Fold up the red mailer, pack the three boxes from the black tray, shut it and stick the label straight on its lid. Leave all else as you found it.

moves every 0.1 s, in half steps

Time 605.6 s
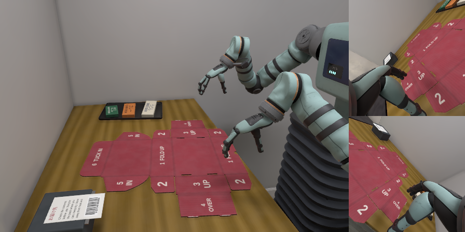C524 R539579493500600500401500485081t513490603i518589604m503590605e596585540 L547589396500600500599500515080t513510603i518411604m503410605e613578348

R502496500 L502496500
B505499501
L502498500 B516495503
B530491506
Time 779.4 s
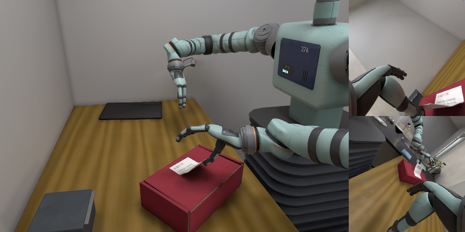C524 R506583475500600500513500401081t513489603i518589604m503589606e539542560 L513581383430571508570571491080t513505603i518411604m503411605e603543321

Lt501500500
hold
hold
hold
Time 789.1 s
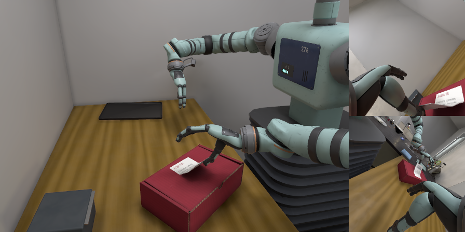C524 R506583475500600500513500401081t513489603i518589604m503589606e539542560 L513581383430571508570571491080t513505603i518411604m503411605e603543321

Rt500502501
R507498476496504500500t500511501i500494501m500494499
R512498436494512502500t500516501i500489501m500488500
R515498410492516502500t500512501i500488501m500488500
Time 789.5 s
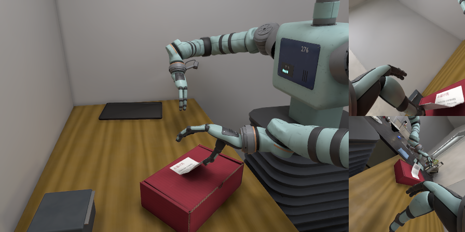C524 R507583466499600498507498400070t512499604i518581605m504582605e537543556 L513581383430571508570571491080t514505603i518411604m503411605e603543321

R515498404490518502500t500508500i500488500m500488500
R517500404490518502500t500504499i500489500m500488500
R517500406490518502500t500502498i500489500m500489500
R517498406490518502500t500506499i500496500m500495500
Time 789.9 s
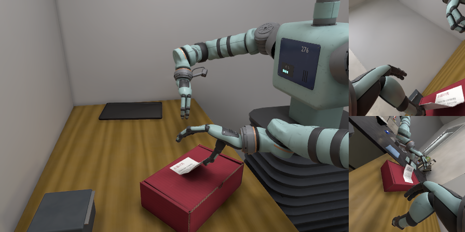C524 R510583445498600491493491401049t512506605i518568606m504568605e530548544 L513581383430571508570571491080t514505603i518411604m503411605e603543321

R517498404488518504500t500504500i500496500m500496500
R517500404488520504500t500504500
R517500406490520502500t501500500i500499500m500499500 Lt499500500
R517498404490518502500t501507499i500495499m500498499 L504498500
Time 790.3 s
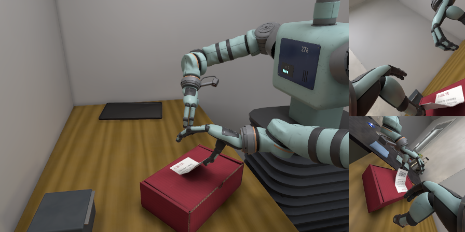C524 R513584424495599485480484403043t513510605i518566606m504566605e525553528 L513581383430571508570571491080t514505603i518411604m503411605e603543321

R517498404490518502500t500502500i500500499m500499500e496536412 L504504500
R517500406490518504500t500506500i500496500m500498500 L504506498
R515502406490518504500t499500500i500502500m500501500 L506506498
R514518418488520504500m500501500 L506506498
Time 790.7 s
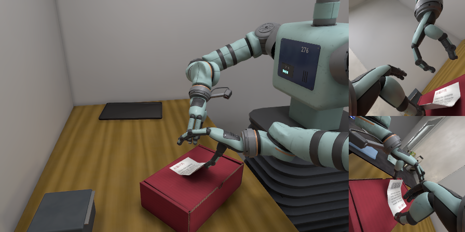C524 R516585403492597479467477408037t513514604i518564605m504565605e525560509 L514583382429570508570571491080t513505603i518411604m503411605e604544321

R512548436488520504500t500499500 L504508500
R507552462492514502500 L504508502
R504536488 L504508502
R502522500 L502508502
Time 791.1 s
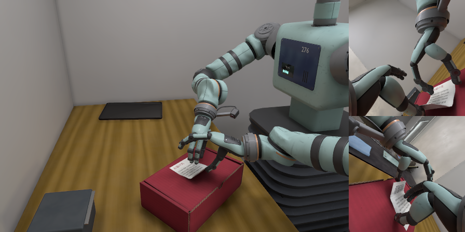C524 R517595396489596476460473412039t513513604i518565605m504566605e531568501 L514585381430571508570571491080t513505603i518411604m503411605e605545321

R502516502498502502500 L502508502
R502512502 L504504502
R502508502500500500500 L506500504
L506498506
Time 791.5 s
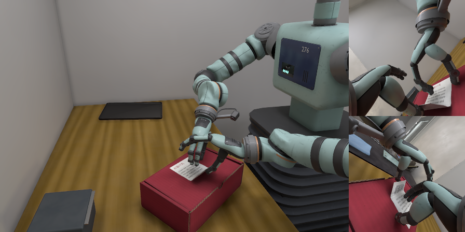C524 R517596396489596475460473413038t512515604i518565605m504566605e532570501 L515586382429570508570571491080t512504603i518411604m503411605e605547321

Rt501498500 L506498506t502501499
Rt501497501
L504496504t504502500
hold
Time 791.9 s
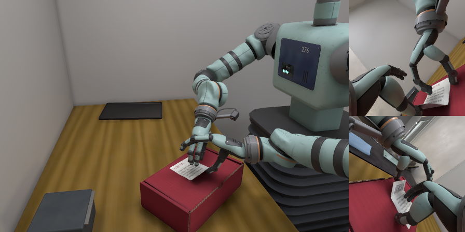C524 R517596396489596475460473413038t512514604i518565605m504566605e531570500 L516587382429570508570571491080t511503603i518411604m503411605e605547321

R500508502t501497501 Lt505502500
Lt504503500
Lt500504500
Rt501496501 Lt498504500
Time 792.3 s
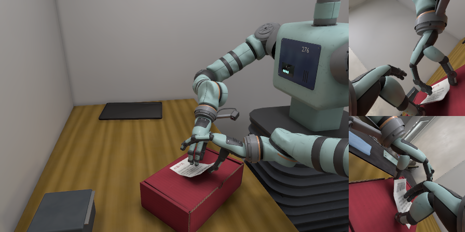C524 R517596396489596475460473413038t512515604i518565605m504566605e531569500 L516586382429570508570571491080t514507603i518411604m503411605e605547321

Rt501495501 Lt498503500
Lt499503500
hold
Rt501494500
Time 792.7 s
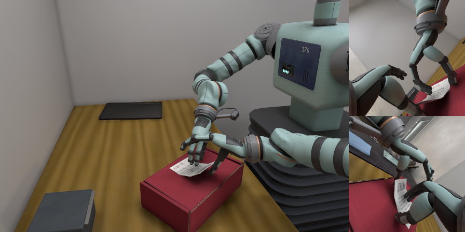C524 R517596396489596475460473413038t513515605i518565605m504566605e531569500 L516586382430570508570571491080t513511603i518411604m503411605e605547321

hold
R500508502500500500500
R500510500510498496500
R500512498518496493500t501494501
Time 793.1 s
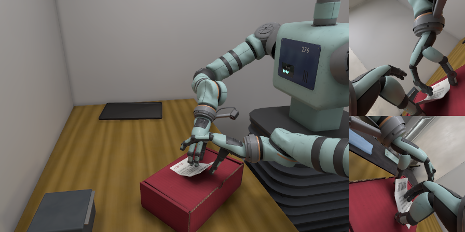C524 R517596396491598480460479411038t513515604i518565605m504566605e531568499 L516586382430570508570571491080t513511603i518411604m503411605e605547321

R500512496520496491500t501493501
R500512498522496491500 L502498500
R500512498522496491500 L506498496
R500510500520496493500t501492501 L510496492
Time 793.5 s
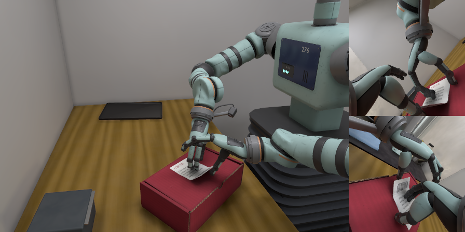C524 R517597395499600497462497408038t513514604i518565605m504566605e528561492 L517587381430571508570571491080t513511603i518411604m503411605e606546321

R502508502 L512494490
R502506504502498498500 L514496490
Rt501492500 L514496492
R502506506 L514494492
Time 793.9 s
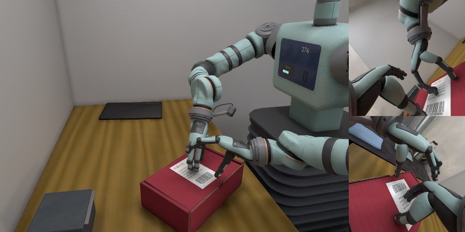C524 R517597395501600500463500407041t513512605i518565605m504566605e528559490 L519586379430571508570571491080t513511603i518411604m503411605e609544320

L512496490
Rm500500501 L510498490
Rt500496500 L508496496
Rt500497500
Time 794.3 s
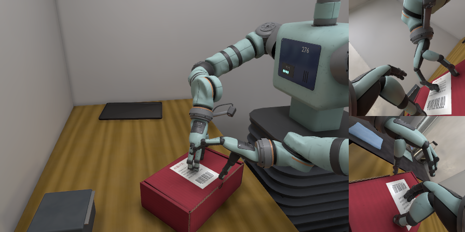C524 R517597395500600500463500407043t513510605i518565605m504566605e528559490 L521586377430571508570571491080t513511603i518411604m503411605e611542319

Rt500498500
Rt500499500 L500498502
R502504504 L500492496
R500490500t499500500 L501466476
R494480500t499501500m500499501 L497444454
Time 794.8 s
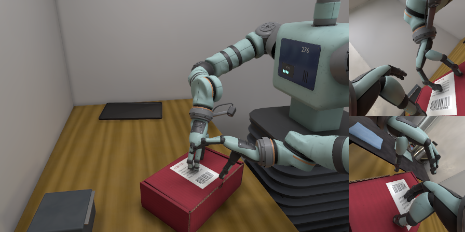C524 R517597395500600500463500407044t513509605i518565605m504566605e528559490 L521583375429570508570571491080t513511603i518411604m503411605e613538318

R473480519t500503500 L486446438
R459492537t500503500 L474454429
R469510531t500503500m500500499 L466460429
R488522516 L468464435
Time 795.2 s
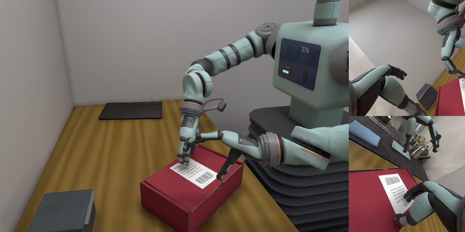C524 R510596399501600500463500407040t513512605i518565605m504565606e526558495 L516573359430571508570571491080t513511603i518411604m503411605e618525318

R498516506 L483478462
R502504504
R502492500m500501501
R512480492
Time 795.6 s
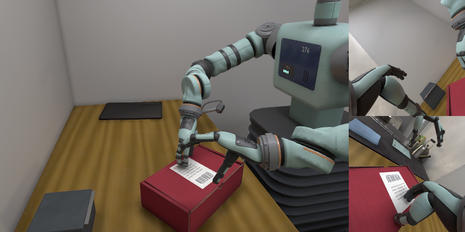C524 R510597400500600500463500407040t513513604i518565605m503566605e526558495 L514571354430571508570571491080t513511603i518411604m503411605e618523318

R543478467
R565486450
R555496460
R531504477
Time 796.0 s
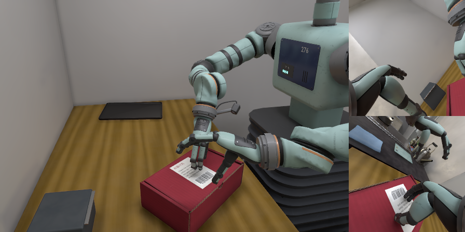C524 R520595391500600500463500407040t513513605i518565605m504566606e528557487 L513571354430570508570571491080t513511603i518411604m503411605e619523318

R512516492
R502522502
R502512504 L500496504
R502500502
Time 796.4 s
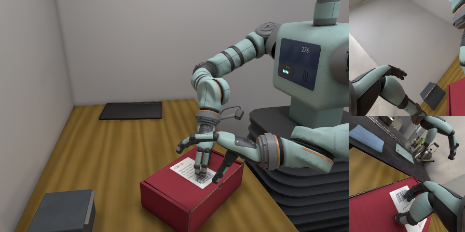C524 R521598390500600499463500407040t513514605i518565605m504566605e529559486 L513571354430571508570571491080t513511603i518411604m503411605e618523318

R504488500m500499500
R508476496
R518480487
R527494481
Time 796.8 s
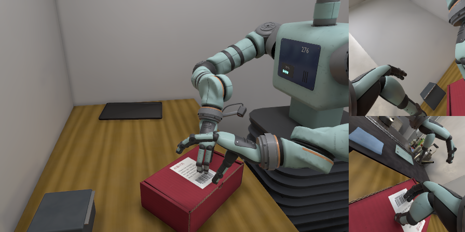C524 R523595388500600500463500407039t513513605i518565605m504565605e529557484 L513571354430571508570571491080t513511603i518411604m503411605e618523318

R520512489
R512522496
R504516500
hold
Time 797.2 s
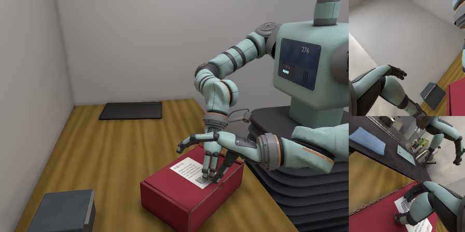C524 R526598386500600500463500407039t512513604i518565605m503565605e531559482 L513571354430570508570571491080t513511603i518411604m503411605e618523318

hold
hold
R500460512t500496500i500504501m500504501
R497422526t500489500i500509501m500512501
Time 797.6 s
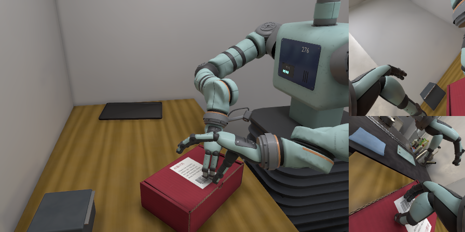C524 R526595386500600500463500407040t512513604i518566605m504566605e530558482 L513571354430571508570571491080t513511603i518411604m503411605e618523318

R492428560500496500500t500485500i500514500m500515500
R487456592500490500500t500483500i500517500m500517500
R483472608500490500500t500485498i500513499m500515499
R483476612500490500500i500510498
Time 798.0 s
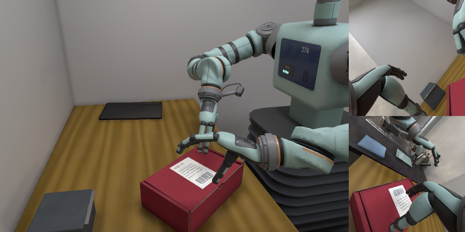C524 R523584403500600499468499405078t512494605i518585606m503585606e524554498 L513571354430570508570571491080t513511603i518411604m503411605e618523318

R483476610502490500500
R483476608502490500500m500502500
R485476608502490498500
R485478602502490498500
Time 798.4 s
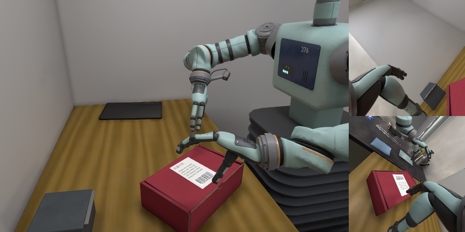C524 R519579426500600500475499403081t512490603i518586605m503590605e523551521 L513571354430571508570571491080t513511603i518411604m503411605e619523318

R490486566
hold
hold
hold
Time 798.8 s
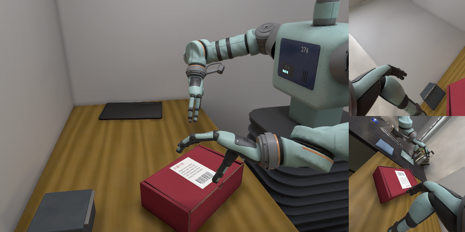C524 R518578434500600500477500403081t512490603i518586605m503590605e524550529 L513571355430571508570571491080t513511603i518411604m503411605e619523318

R502496502
hold
hold
hold
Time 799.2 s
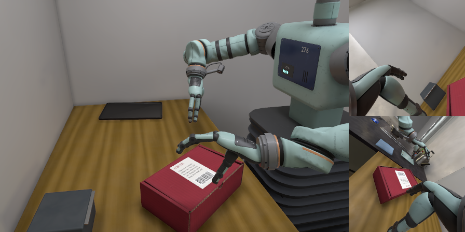C524 R518578434500600500477500403081t512490603i518586605m503590605e524550529 L513571354430571508570571491080t513511603i518411604m503411605e619523318

hold
hold
hold
hold
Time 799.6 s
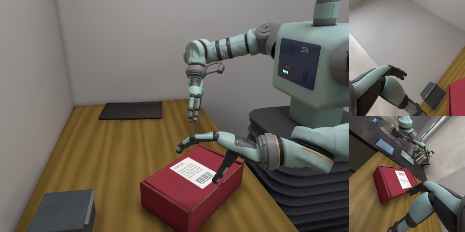C524 R518578434500600500477500403081t512490603i518586605m503590605e524550529 L513571354430571508570571491080t513511603i518411604m503411605e619523318

hold
hold
hold
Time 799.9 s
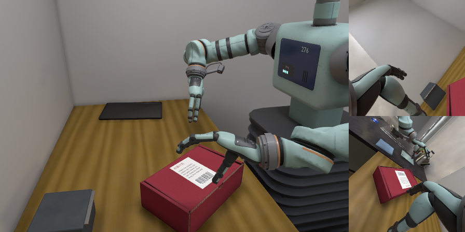C524 R518578434500600500477500403081t512490603i518586605m503590605e524550529 L513571354430571508570571491080t513511603i518411604m503411605e619523318

hold
hold
hold
hold
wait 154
done
